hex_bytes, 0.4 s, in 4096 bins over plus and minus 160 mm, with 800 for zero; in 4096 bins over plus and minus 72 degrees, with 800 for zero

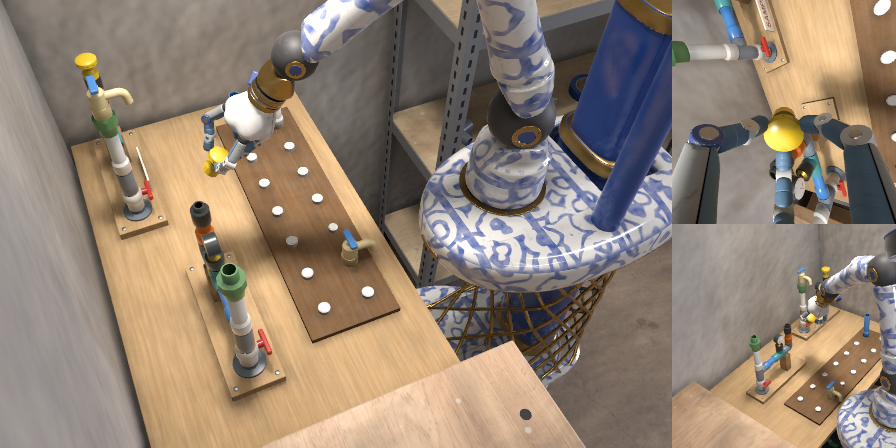R -205 834 829, -56 83 -2, 73 48 -49, 35, tips 0 -26 146, 23 13 146, -21 12 145. Base. Camera 1091, 0 78 63, 100 0 0

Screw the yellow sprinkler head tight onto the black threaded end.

4297E466C5848D7641DAB8008217F47DF7EE7ED8277F17EB800800800
